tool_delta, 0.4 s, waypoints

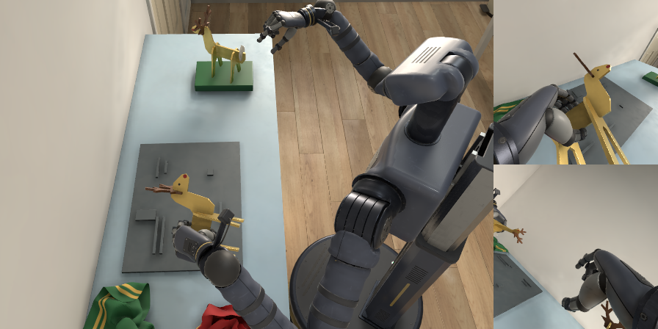R 63 860 1085, -69 63 -36, -54 -78 -32, 45, tips 15 6 125, 15 88 126, 6 44 74, -10 40 66, -21 39 59. L -121 964 500, 15 77 63, 97 3 -26, 44, tips 14 -16 124, 20 -75 125, 4 -75 125, -12 -75 122, -28 -70 109. Base. Camera 1153, 0 81 59, 100 0 0

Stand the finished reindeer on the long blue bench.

R486485466500510499517t500489500i500512500m500500500r500500500l500500499 L550486530499500501485t503472494i500515497m500508498r500504499l500500500 B500500500
